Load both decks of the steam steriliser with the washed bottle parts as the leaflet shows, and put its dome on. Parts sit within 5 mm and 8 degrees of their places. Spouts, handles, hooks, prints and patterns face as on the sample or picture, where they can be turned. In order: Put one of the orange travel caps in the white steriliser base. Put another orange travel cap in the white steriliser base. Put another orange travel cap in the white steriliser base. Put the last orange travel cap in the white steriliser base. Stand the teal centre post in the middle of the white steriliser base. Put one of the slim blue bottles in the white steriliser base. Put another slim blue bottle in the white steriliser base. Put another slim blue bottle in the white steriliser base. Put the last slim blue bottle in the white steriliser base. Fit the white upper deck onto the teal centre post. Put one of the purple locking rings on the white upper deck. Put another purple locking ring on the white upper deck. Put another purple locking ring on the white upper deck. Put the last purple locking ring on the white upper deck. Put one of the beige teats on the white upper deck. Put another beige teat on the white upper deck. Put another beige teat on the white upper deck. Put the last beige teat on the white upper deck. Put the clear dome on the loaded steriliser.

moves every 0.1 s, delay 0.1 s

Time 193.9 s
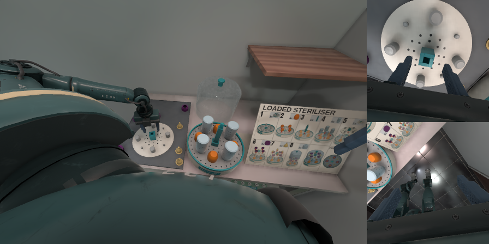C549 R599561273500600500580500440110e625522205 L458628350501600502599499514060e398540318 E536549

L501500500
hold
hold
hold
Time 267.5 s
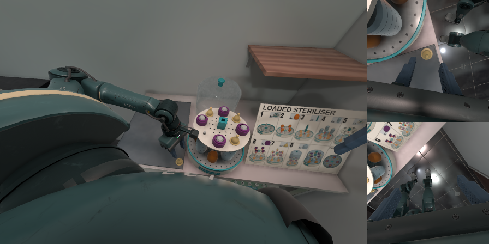C549 R599561273500600500580500440110e625522205 L496619314515598491440502420046e415550332 E536549

L501530499e507509503
L500540500
L500540500
L500537499
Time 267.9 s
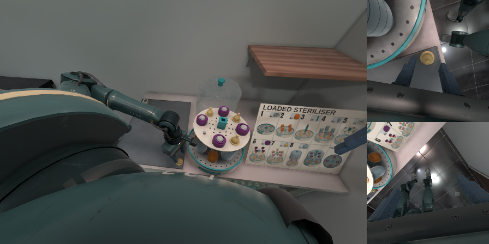C549 R599561273500600500580500440110e625522205 L496633314514599491440502420046e418554333 E536549

L500527500
L500516500
L500507500
hold
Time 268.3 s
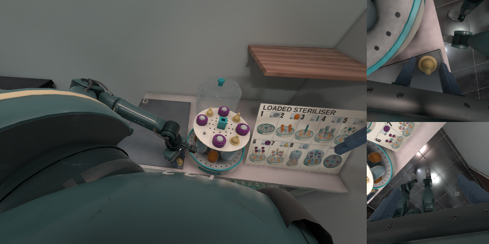C549 R599561273500600500580500440110e625522205 L496643314514599491440502420046e421559333 E536549

hold
hold
L500500500500500500477
hold
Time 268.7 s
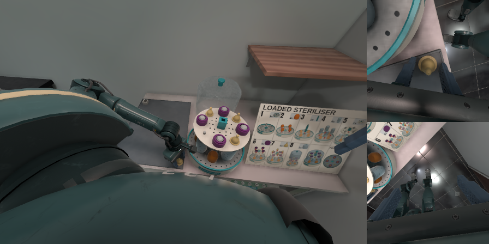C549 R599561273500600500580500440110e625522205 L496643314514599491440502420045e421560333 E536549

hold
hold
hold
hold
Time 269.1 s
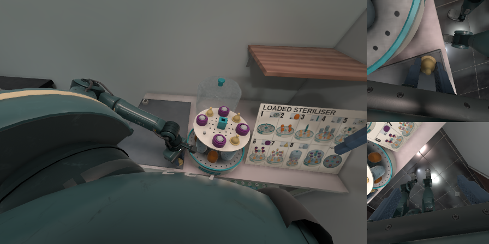C549 R599561273500600500580500440110e625522205 L496643314514599491440502420027e421560333 E536549

L500496500
L500489500
L500477500
L500463500
